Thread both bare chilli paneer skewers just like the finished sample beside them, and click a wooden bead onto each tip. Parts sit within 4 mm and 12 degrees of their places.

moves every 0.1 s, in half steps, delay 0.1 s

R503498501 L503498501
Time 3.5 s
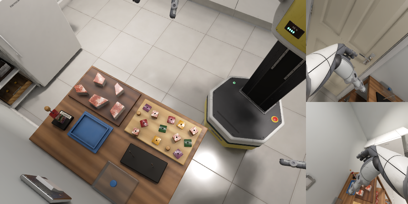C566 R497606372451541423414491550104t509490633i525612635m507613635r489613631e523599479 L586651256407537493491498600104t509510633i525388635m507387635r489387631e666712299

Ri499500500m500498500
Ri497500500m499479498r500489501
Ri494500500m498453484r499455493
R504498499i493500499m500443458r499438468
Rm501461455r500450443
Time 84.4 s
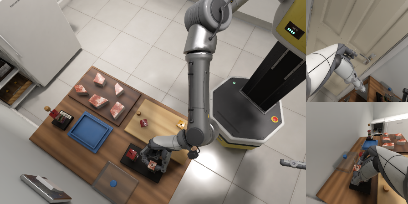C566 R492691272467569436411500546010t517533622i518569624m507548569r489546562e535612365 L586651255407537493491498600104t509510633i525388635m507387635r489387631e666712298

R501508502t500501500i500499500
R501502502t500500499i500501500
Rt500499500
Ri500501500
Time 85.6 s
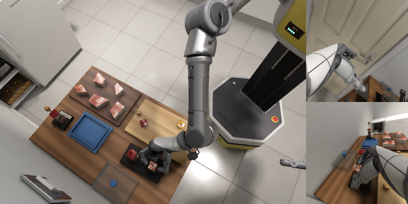C566 R492693272466569436411500546022t515524622i517577624m507547577r489544569e535614365 L586651255407537493491498600104t509510633i525388635m507387635r489387631e666712298

hold
Rr500500501
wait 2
R506492517
R508488531502496499500
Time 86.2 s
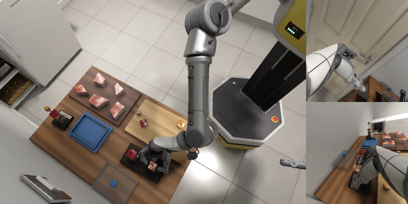C566 R492694272466569436411500546022t515524622i517577624m507547580r489543571e535614365 L586651255407537493491498600104t509510633i525388635m507387635r489387631e666712298

R501488549507488495500
R496494562510480494500
R488496564515476494500
R485500561517472494500
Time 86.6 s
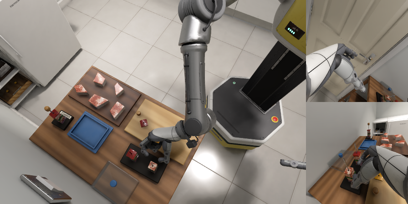C566 R492692281473573437408500539022t515524622i517577624m507547580r489543571e529607373 L586651255407536493491498600104t509510633i525388635m507387635r489387631e666712298

R484502560517470494500
R482504558518470495500
R481504557518470495500e477480552
R481504557518470495500
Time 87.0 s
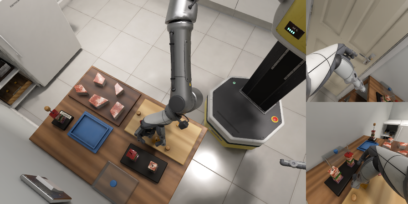C566 R489693294489581443402499518022t515524622i517577624m507547580r489543571e521600387 L586651255407537493491498600104t509510633i525388635m507387635r489387631e666712298

R481504557516470498500
R481504557517470500500
R483506556518470502500
R483506556518472502500
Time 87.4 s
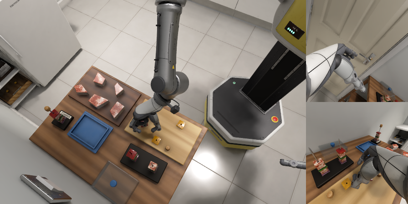C566 R485695306502588453400500495022t515524622i517577624m507547580r489543571e517596398 L586651255407537493491498600104t509510633i525388635m507387635r489387631e666712298

R481506557515474501500
R481506557513478501500
R485506551509486501500e485512544
R491504538504492500500e486516537
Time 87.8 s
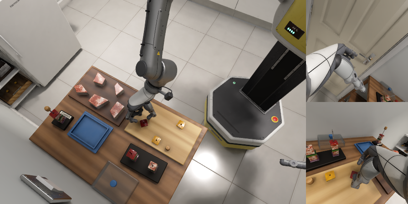C566 R481697319509593465403500475022t515524622i517577624m507547580r489543571e515594408 L586651255407537493491498600104t509510633i525388635m507387635r489387631e666712298

R496504523
hold
hold
hold
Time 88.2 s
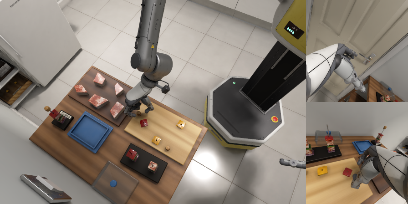C566 R479698324510594467404500472022t515524622i517577624m507547580r489543571e513595413 L586651256407537493491498600104t509510633i525388635m507387635r489387631e666712298

hold
hold
R505506492
R510514481
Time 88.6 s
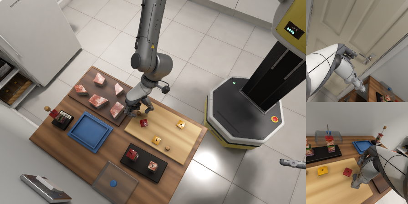C566 R479698324510594467404500472022t515524622i517577624m507547580r489543571e513595413 L586651256407537493491498600104t509510633i525388635m507387635r489387631e666712298

R513522473
R513526472
R510526477
R508522486
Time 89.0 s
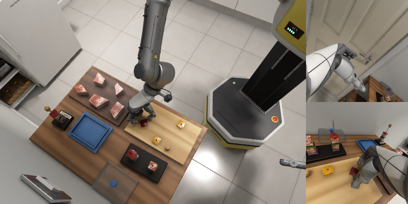C566 R481703318510594467404501472022t515524622i517577624m507547580r489543571e513599408 L586651255407537493491498600104t509510633i525388635m507387635r489387631e666712298

R504516494
R502512499t500502500i500497499
Rt501505500i501494499
R503502501i501495500
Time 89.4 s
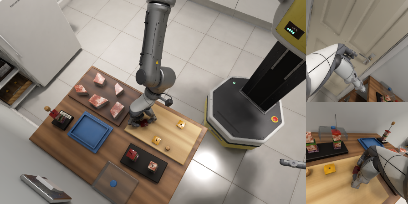C566 R482707316510594467404500472019t516526622i517574623m507547580r489543571e513603405 L586651255407537493491498600104t509510633i525388635m507387635r489387631e666712298

Rt501505500i501495500
Rt501504500i501495500
Rt500501499i500498499
Rt500503499i500497498m500500497r500500497
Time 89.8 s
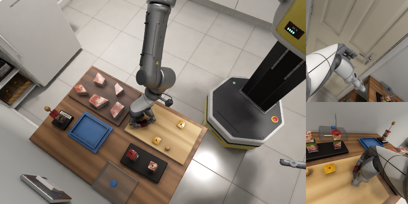C566 R482707316510594467404500472014t516529622i518571624m507547580r489543571e513603405 L586651255407537493491498600104t509510633i525388635m507387635r489387631e666712298

Rt500503499
Rt500505499i500496499m500500496r500500497
R503492501m500500497r500500497
R502482499m500500497r500500497
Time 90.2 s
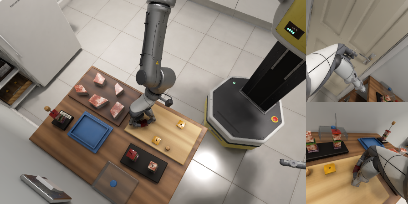C566 R482707316510594467404500472014t516529622i518571623m507547576r490543568e513603405 L586651255407537493491498600104t509510633i525388635m507387635r489387631e666712298

R503468492500502500500m500500497r500501497
R506454483500504500500
R510446470500512500500
R513442461500522500500
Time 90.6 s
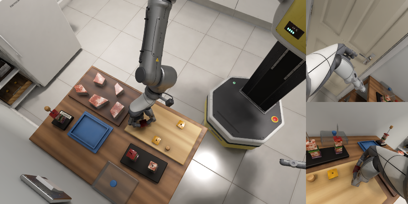C566 R482700313509594467403500475013t516530622i518571623m507547573r489544564e514599404 L586651256407537493491498600104t509510633i525388635m507387635r489387631e666712298

R514442452501528502500
R514444447501530502500e531480437
R515448445500532500500
R515450443500534500500
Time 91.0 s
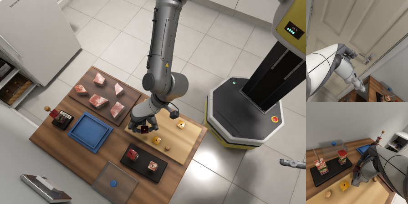C566 R485688302502594466400500496013t516530622i518571623m507547572r489544564e519593395 L586651255407537493491498600104t509510633i525388635m507387635r489387631e666712298

R514454441500534500500
R515458439500534500500
R514462437501532502500
R516466436499530503500
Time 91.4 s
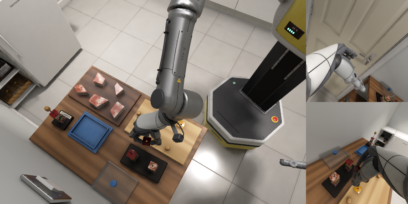C566 R487678289493594467402501522013t516530622i518571623m507547572r489544564e528593380 L586651255407537493491498600104t509510633i525388635m507387635r489387631e665712298

R516472440498526501500
R513480446500520500500
R510488453501512502500
R509494467499506503500
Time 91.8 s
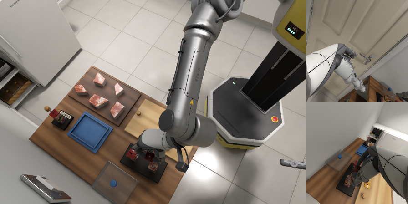C566 R490673275487594469408501539013t516530622i518571623m507547572r489544564e538600365 L586651255407537493491498600104t509510633i525388635m507387635r489387631e665712298

R505498481
hold
hold
hold
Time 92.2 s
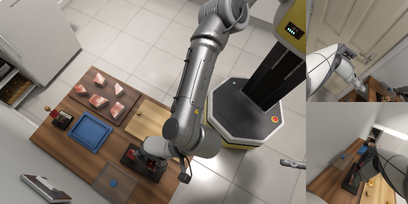C566 R491673271486594469409500540013t516530622i518571623m507547572r489544564e543605359 L586651255407537493491498600104t509510633i525388635m507387635r489387631e665712298

hold
R504500505
R504504505t500503500m500500499r500501499
R502504506
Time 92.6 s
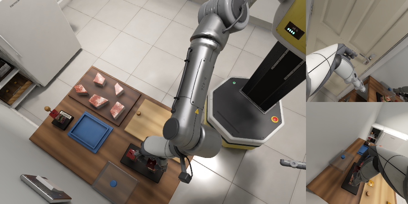C566 R491673271486594469408500540013t516530622i518571623m507547572r489545564e543605359 L586651255407537493491498600104t509510633i525388635m507387635r489387631e665712298

R502506506
R501506504
R501506504
R501508504
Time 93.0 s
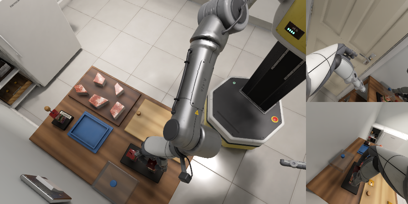C566 R492675271486594469408500540014t516529622i518570623m507547572r489545563e543605359 L586651255407537493491498600104t509510633i525388635m507387635r489387631e665712298

R501510504
R501522504t500504499
R501534504
R501538504
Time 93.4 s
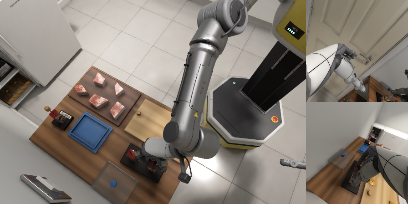C566 R491679272486594469408500540013t516529622i518570623m507547571r489545563e543607359 L586651255407537493491498600104t509510633i525388635m507387635r489387631e665712298

R501534504
R501530504
R503524503t500503499i501497499
R503520503t500501500i500499500
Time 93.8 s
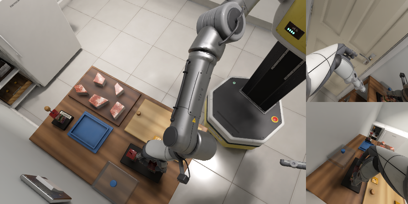C566 R492687271486594469408500540013t516530622i518571623m507547571r489545563e543613358 L586651255407537493491498600104t509510633i525388635m507387635r489387631e666712298

R501516504t500499500i500501500
hold
R501500504t500498500
Ri500501500
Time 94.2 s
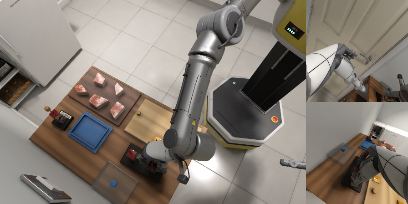C566 R492690271486594469408500540015t516529622i518572624m507547571r489545563e543615357 L586651255407537493491498600104t509510633i525388635m507387635r489387631e666712298

Rt500497500i500503500
hold
Rm500500501r500500501
R500496504m500500505r500499504
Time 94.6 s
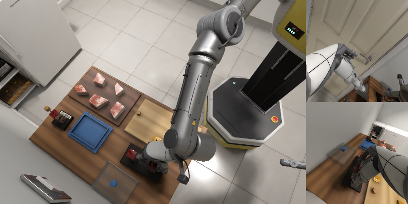C566 R492690271486594469408500540019t516526622i518575624m507547572r489545563e544615357 L586651255407537493491498600104t509510633i525388635m507387635r489387631e666712298

R500496506m500500506r500499505
Rm500500506r500499505
Rr500499504
hold
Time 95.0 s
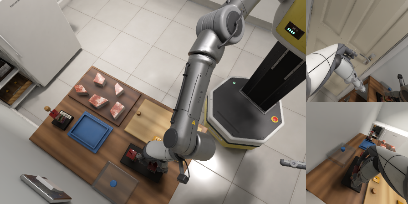C566 R492690272486594469408500540020t516525622i518575624m507547579r490544569e543614357 L586651255407537493491498600104t509510633i525388635m507387635r489387631e665712298

Rm500500501
R504496511
R507490525
R505490547494506502500t501503500i500498500
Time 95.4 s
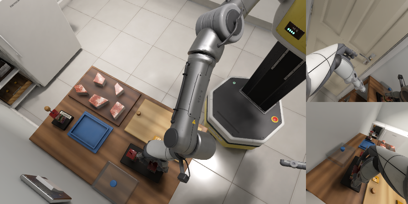C566 R492690273486594469408500540020t516525622i518575624m507547580r490543571e543614358 L586651255407537493491498600104t509510633i525388635m507387635r489387631e665712298

R498494574489512504500t500505499i500495498
R492500591486516508500t500501500i500499500
R486508597483522511500t500503500i500497500
R484514598479526512500t500500501i500501501e479464536
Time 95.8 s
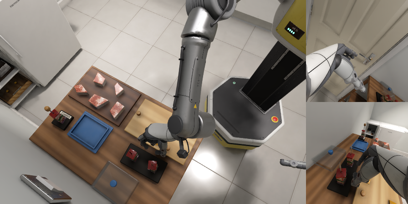C566 R491689288478590462413500549015t516528622i518573623m507547580r490543571e535601367 L586651255407537493491498600104t509510633i525388635m507387635r489387631e666712298

R483516596479526512500
R481516595482524513500t500499500
R479518596483526517500e472508534
R480518593483524517500e469518536
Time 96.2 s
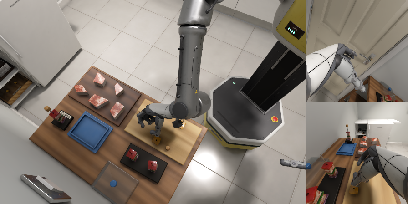C566 R485693311459578453425500566015t516529622i518573624m507547580r490543571e529594378 L586651255407537493491498600104t509510633i525388635m507387635r489387631e666712299

R480520589486520514500
R484516575491516510500
R487510554e475520531
R492504531499504503500e475522531
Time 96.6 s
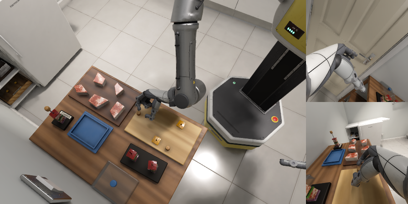C566 R481696326448571452432500574015t516529622i518573624m507547580r490543571e525595383 L586651255407537493491498600104t509510633i525388635m507387635r489387631e666712298

R497502514
R500500504
hold
hold
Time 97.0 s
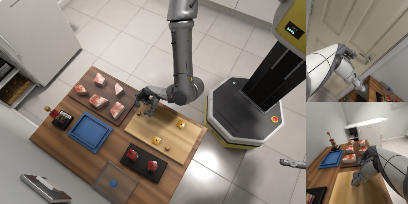C566 R480696328447571453433500574015t516529622i518573624m507547580r490543571e522598387 L586651255407537493491498600104t509510633i525388635m507387635r489387631e666712298

hold
hold
R502498499
hold
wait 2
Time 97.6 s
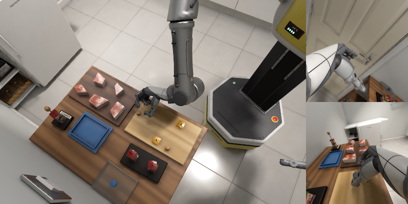C566 R480696328447571453433500574015t516529622i518573624m507547580r490543571e522598387 L586651255407537493491498600104t509510633i525388635m507387635r489387631e666712298

R501498513
R502498523
R502498527
R501498525
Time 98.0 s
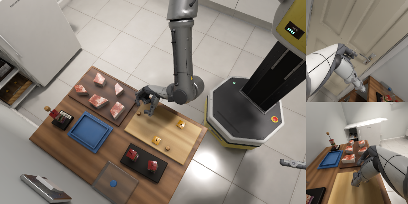C566 R480696330447571453433500574015t516529622i518573624m507547580r490543571e522597388 L586651255407537493491498600104t509510633i525388635m507387635r489387631e666712298

R502500516
hold
hold
R503498501500498500500
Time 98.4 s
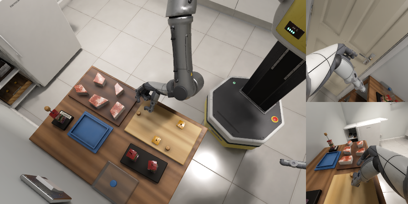C566 R480696333447571452433500574015t516529622i518573624m507547580r490543571e521596390 L586651255407537493491498600104t509510633i525388635m507387635r489387631e666712298

hold
hold
R494506496
R488516485
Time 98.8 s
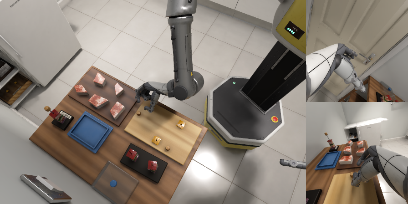C566 R480696333448571452432500574015t516529622i518573624m507547580r490543571e521596390 L586651255407537493491498600104t509510633i525388635m507387635r489387631e666712298

R484524480
R482526481
R486526486
R490520491
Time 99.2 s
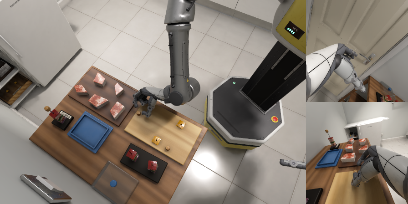C566 R477702329448571452433500574015t516529622i518573624m507547580r490543571e521602387 L586651255407537493491498600104t509510633i525388635m507387635r489387631e666712298

R497516497
R500510500t500502500i500498500
R501506502t501505500i500495500
hold
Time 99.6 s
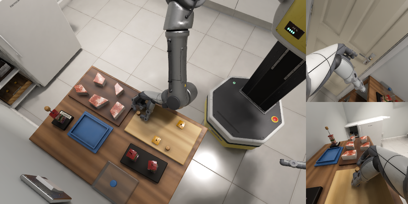C566 R475706328448571452432500574014t516530622i518572624m507547580r490543571e521606386 L586651255407537493491498600104t509510633i525388635m507387635r489387631e666712298

Rt501505500i501495500
Rt501505500i501495500
Rt501505500i501495500
Rt500501500i500499500
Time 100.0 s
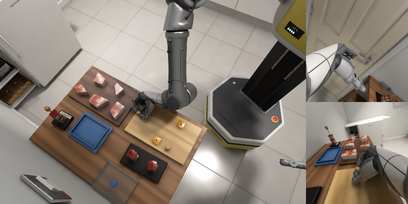C566 R475706328448571452432500574006t517535622i519567624m507547580r490543571e521606386 L586651255407537493491498600104t509510633i525388635m507387635r489387631e666712298

Rt500503499i500496498m500500499r500500499
R502488499t500504498i500495497m500500496r500500497
R501476497t501506498i501494497
R500460489i501495498m500500497r500500497
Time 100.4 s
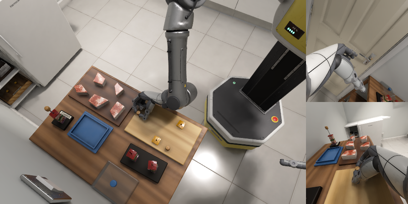C566 R475705327448571452432500574005t517536622i518565624m507547578r490543570e521606386 L586651255407537493491498600104t509510633i525388635m507387635r489387631e666712298

R500448477t500505499m500500497r500500497
R498438460t500505499m500500497r500500497
R496432446t500505499m500500497r500500497
R497434435m500500497r500501497
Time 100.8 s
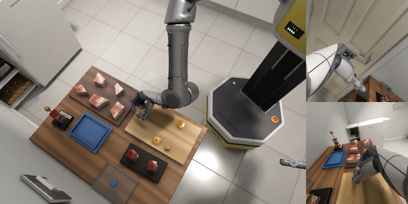C566 R475693320448571452432500574004t517536622i519565623m507547573r490544565e523598385 L586651255407537493491498600104t509510633i525388635m507387635r489387631e666712298

R496436429
R496438427t500505498m500501498
R496442422t500505498r499501499
R495450420
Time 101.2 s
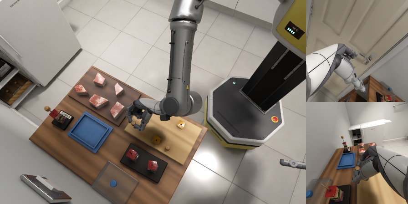C566 R474681306448571453433500574004t517536622i519565623m507548571r490544563e527597379 L586651255407537493491498600104t509510633i525388635m507387635r489387631e666712298

R496458422
R496470433
R496480444
R497492458
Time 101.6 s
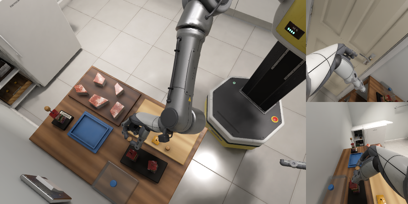C566 R473672289448571453433500574004t517536622i519565623m507548570r489545562e534601369 L586651255407537493491498600104t509510633i525388635m507387635r489387631e666712298

R499498475
R500500489
R500498500
hold
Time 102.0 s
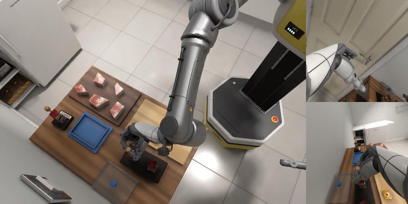C566 R472671282448571453433500574004t517536622i519565623m507548570r489545562e537606364 L586651255407537493491498600104t509510633i525388635m507387635r489387631e666712298

hold
hold
hold
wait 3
R501502504
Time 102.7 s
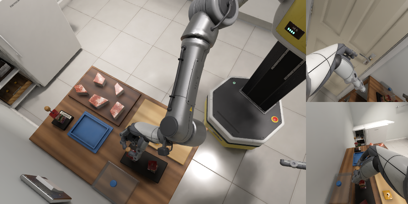C566 R472671282448571452432500574004t517536622i519565623m507548570r489545562e537605364 L586651255407537493491498600104t509510633i525388635m507387635r489387631e666712298

R501504504
R501506504
R501506504
R501506504
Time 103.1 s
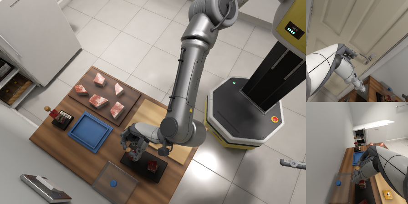C566 R472673282448571452432500574004t517536622i519565623m507548570r489545562e537606364 L586651255407537493491498600104t509510633i525388635m507387635r489387631e666712298

R501508504
R501508504
R501508504
hold
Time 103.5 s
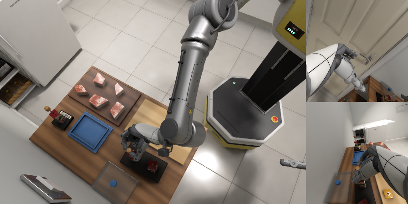C566 R472675282448571452432500574004t517536622i519565623m507548570r489545562e537607364 L586651255407537493491498600104t509510633i525388635m507387635r489387631e666712298

hold
hold
R501502504t500502499i500497499
R501506504t500499500i500499500
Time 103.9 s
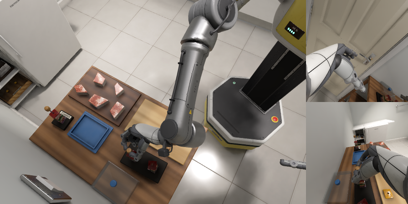C566 R472675282448571452432500574005t517536622i519565623m507548570r489545562e537608363 L586651255407537493491498600104t509510633i525388635m507387635r489387631e666712298

R501506504i500501500
hold
Rt500499500i500501500
Ri500501500
